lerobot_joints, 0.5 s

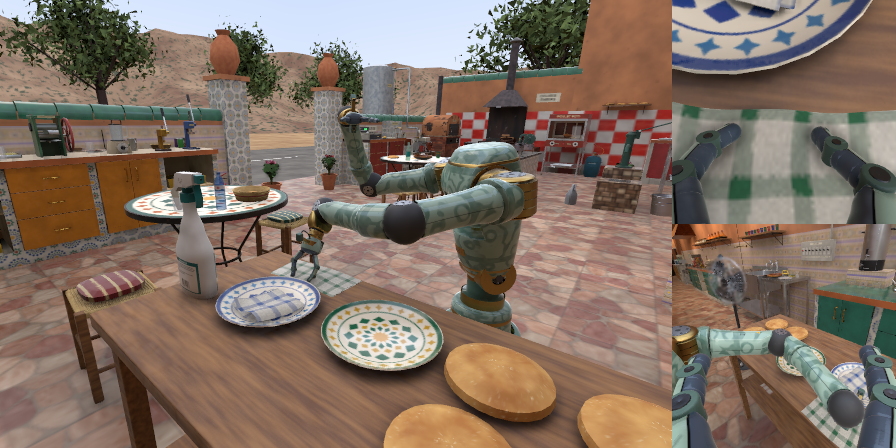R joints 78 33 -10 101 -55 81 -109, 367 -93 1172, -8 99 -7, 100 8 2, 83, tips 0 -50 96, 0 49 97. L joints 91 22 -91 82 -129 96 18, 533 110 810, 38 41 -83, 74 -67 1, 40, tips 0 21 97, 0 -30 96. Torso joints 249. Camera 509 889 1167, -8 -96 -28, -100 8 0
{"right_j1.pos": 78.2, "right_j2.pos": 32.7, "right_j3.pos": -9.9, "right_j4.pos": 100.7, "right_j5.pos": -55.5, "right_j6.pos": 81.2, "right_j7.pos": -108.6, "right_grip.pos": 100, "right_thumb_x.pos": 0.0, "right_thumb_y.pos": -49.5, "right_thumb_z.pos": 96.4, "right_index_x.pos": 0.0, "right_index_y.pos": 49.0, "right_index_z.pos": 96.9, "left_j1.pos": 91.3, "left_j2.pos": 21.7, "left_j3.pos": -91.1, "left_j4.pos": 81.7, "left_j5.pos": -128.9, "left_j6.pos": 95.7, "left_j7.pos": 18.3, "left_grip.pos": 49, "left_thumb_x.pos": 0.0, "left_thumb_y.pos": 21.3, "left_thumb_z.pos": 97.0, "left_index_x.pos": 0.0, "left_index_y.pos": -30.0, "left_index_z.pos": 96.3, "t1.pos": 249.1}

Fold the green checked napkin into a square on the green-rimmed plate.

{"right_j1.pos": 78.3, "right_j2.pos": 32.7, "right_j3.pos": -9.9, "right_j4.pos": 100.7, "right_j5.pos": -55.5, "right_j6.pos": 81.2, "right_j7.pos": -108.6, "right_grip.pos": 100, "right_thumb_x.pos": 0.0, "right_thumb_y.pos": -49.5, "right_thumb_z.pos": 96.5, "right_index_x.pos": 0.0, "right_index_y.pos": 49.0, "right_index_z.pos": 96.9, "left_j1.pos": 91.2, "left_j2.pos": 21.8, "left_j3.pos": -91.2, "left_j4.pos": 81.8, "left_j5.pos": -128.7, "left_j6.pos": 95.7, "left_j7.pos": 18.2, "left_grip.pos": 22, "left_thumb_x.pos": 0.0, "left_thumb_y.pos": 9.1, "left_thumb_z.pos": 93.6, "left_index_x.pos": 0.0, "left_index_y.pos": -15.3, "left_index_z.pos": 94.8, "t1.pos": 248.9}
